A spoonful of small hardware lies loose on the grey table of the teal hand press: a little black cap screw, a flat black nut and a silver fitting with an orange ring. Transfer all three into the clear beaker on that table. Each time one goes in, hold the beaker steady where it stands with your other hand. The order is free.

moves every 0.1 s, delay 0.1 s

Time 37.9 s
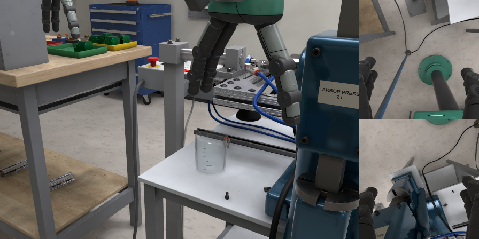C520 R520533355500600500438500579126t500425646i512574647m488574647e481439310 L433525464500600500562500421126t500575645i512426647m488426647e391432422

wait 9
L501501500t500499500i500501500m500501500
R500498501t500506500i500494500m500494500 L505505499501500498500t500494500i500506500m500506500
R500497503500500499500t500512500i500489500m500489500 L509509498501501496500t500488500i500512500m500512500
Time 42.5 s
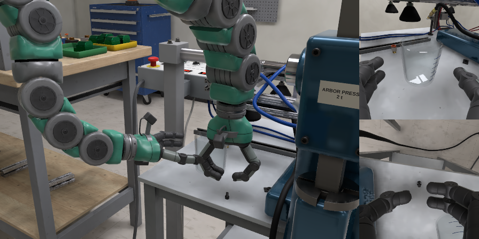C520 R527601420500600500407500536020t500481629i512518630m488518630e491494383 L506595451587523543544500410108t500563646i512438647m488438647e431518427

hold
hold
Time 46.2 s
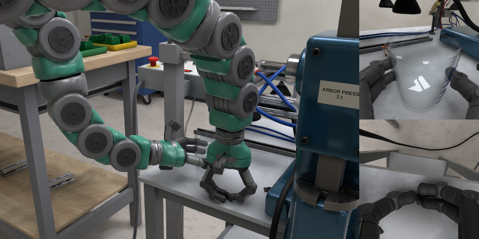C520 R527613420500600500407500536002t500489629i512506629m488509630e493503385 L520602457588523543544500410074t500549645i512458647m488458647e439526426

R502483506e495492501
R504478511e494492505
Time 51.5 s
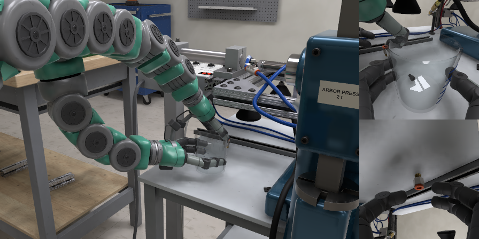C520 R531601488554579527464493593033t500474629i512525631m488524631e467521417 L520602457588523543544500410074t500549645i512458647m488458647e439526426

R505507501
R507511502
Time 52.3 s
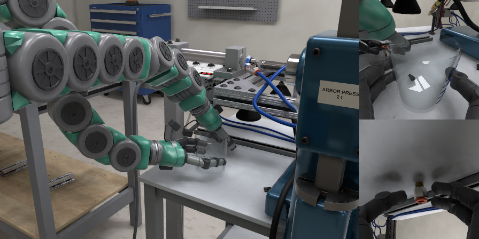C520 R536609490554580527464493593033t500474629i512525631m488524631e470534418 L520602457588523543544500410074t500549645i512458647m488458647e439526426

hold
hold
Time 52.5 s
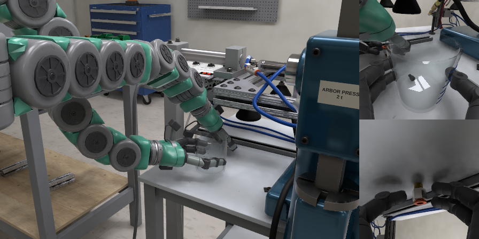C520 R537610490554579527464493593033t500474629i512525631m488524631e471535418 L520602457588523543544500410074t500549645i512458647m488458647e439526426

hold
Rt500507500i500495500m500495500
hold
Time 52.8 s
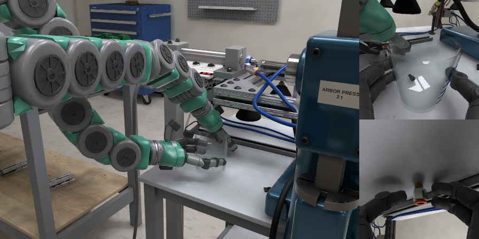C520 R537610490554579527464493593032t500475629i512525631m488524631e471535418 L520602457588523543544500410074t500549645i512458647m488458647e439526426

Ri500495500m500495500
Ri500495500m500495500
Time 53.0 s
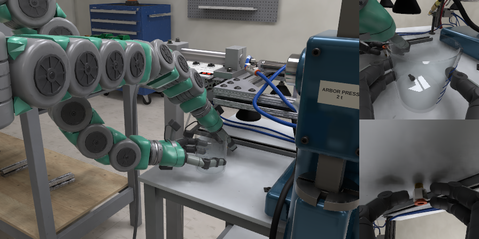C520 R537610490554579527464493593023t500480629i512521630m488520631e471535418 L520602457588523543544500410074t500549645i512458647m488458647e439526426

Rt500501500i500495500m500495500
Rt500502500i500495500m500495500
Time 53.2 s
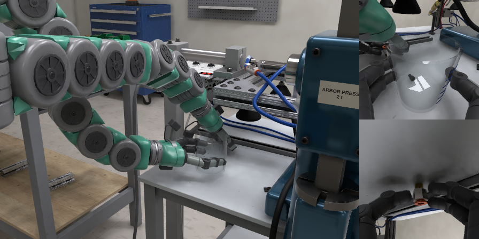C520 R537610490555579527464493593020t500481629i512518631m488518631e471535418 L520602457588523543544500410074t500549645i512458647m488458647e439526426

Rt500503500i500495500m500495500
Rt500503500i500495500m500495500
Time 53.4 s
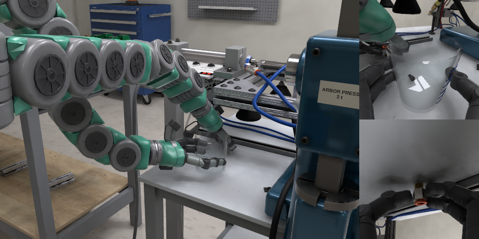C520 R537610490554579527464493593016t500482629i512515630m488515631e471535418 L520602457588523543544500410074t500549645i512458647m488458647e439526426

Rt500499500i500495500m500499500
Ri500495500
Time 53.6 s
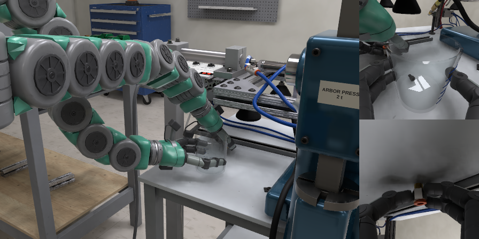C520 R536610490555579527464493593013t500483630i512513631m488513631e471535418 L520602457588523543544500410074t500549645i512458647m488458647e439526426

Rt500502499i500500499m500498499
R500500500t500505498i500500499m500496498
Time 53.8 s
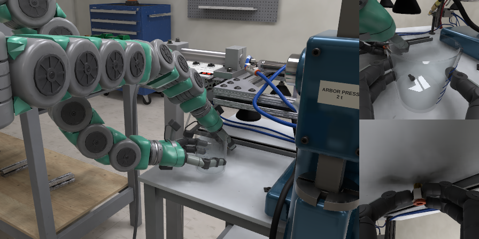C520 R536610490554579527464493593013t500482630i512511631m488513631e471535418 L520602457588523543544500410074t500549645i512458647m488458647e439526426

Rt500504498i500501499m500497499
hold
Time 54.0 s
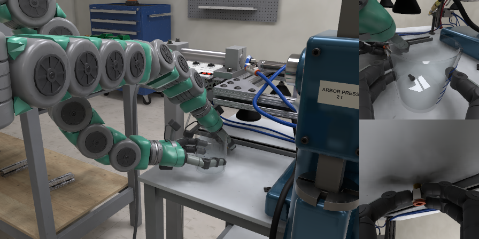C520 R536610490554579527464493593012t500483629i512512630m488513631e471535418 L520602457588523543544500410074t500549645i512458647m488458647e439526426

Ri500499499
Rt500503498i500498499m500496498
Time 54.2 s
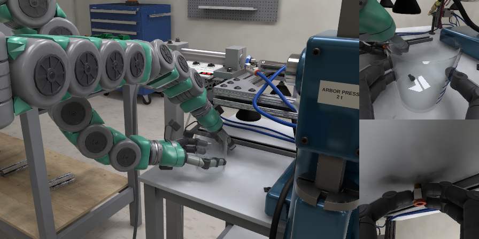C520 R536610490554579527464493593012t500484629i512512630m488513631e471535418 L520602457588523543544500410074t500549645i512458647m488458647e439526426

Rt500503499
R498497500
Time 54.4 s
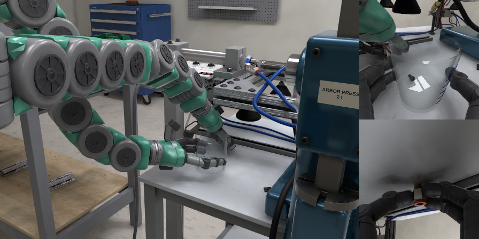C520 R536610490554579527464493593011t500484629i512512630m488513631e471535418 L520602457588523543544500410074t500549645i512458647m488458647e439526426

R496492500
R490485499499498501500t500504498
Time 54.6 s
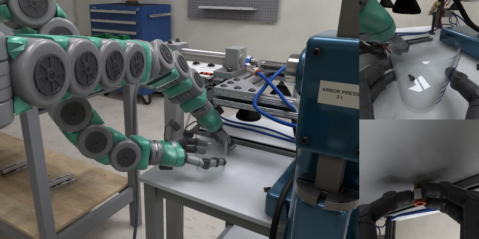C520 R536609490555579527464493593011t500484629i512511630m488513631e470533418 L520602457588523543544500410074t500549645i512458647m488458647e439526426

R483480498498497503500i500498500m500495498
R476473497498495505500
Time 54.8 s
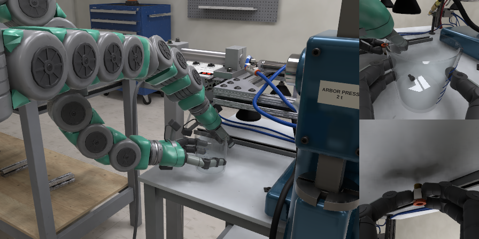C520 R534606489553580527463494593011t500484629i512511630m488513631e469526417 L520602457588523543544500410074t500549645i512458647m488458647e439526426

R468473494497492507500t500505498
R466466488497490509500i500498499
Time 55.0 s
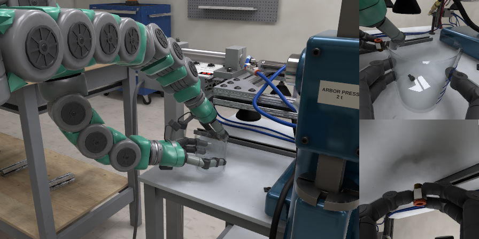C520 R528600489549582528459494591011t500484629i512511630m488513631e467516416 L520602457588523543544500410074t500549645i512458647m488458647e439526426

R467466478496489512500
R473468467495488514500
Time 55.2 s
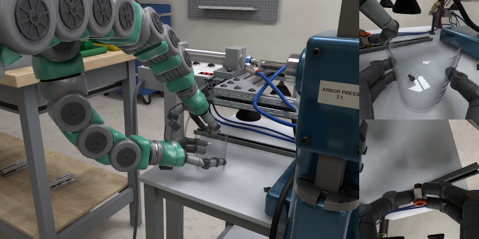C520 R520594485542586529453493588011t500484629i512511630m488513631e467504412 L520602457588522543544500410074t500549645i512458647m488458647e439526426

R483473457494486514500 L500500500
R496481454494485513500
